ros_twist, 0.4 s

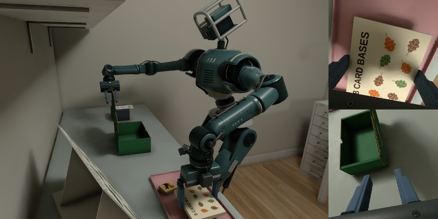R 588 -206 180, 3 70 -71, 99 -9 -4, 40. L 448 556 49, -1 -1 -100, -100 2 1, 107. Base. Camera 769 1066 532, -35 -89 -30, -93 36 2

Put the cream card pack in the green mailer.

right_twist: {linear: {x: 0.000, y: 0.000, z: 0.000}, angular: {x: 0.00, y: 0.00, z: 0.00}}
right_gripper: {position: 0.040}
left_twist: {linear: {x: -0.003, y: 0.003, z: 0.002}, angular: {x: 0.00, y: 0.00, z: 0.00}}
left_gripper: {position: 0.102}
cmd_vel: {linear: {x: 0.000, y: 0.000}, angular: {z: 0.000}}
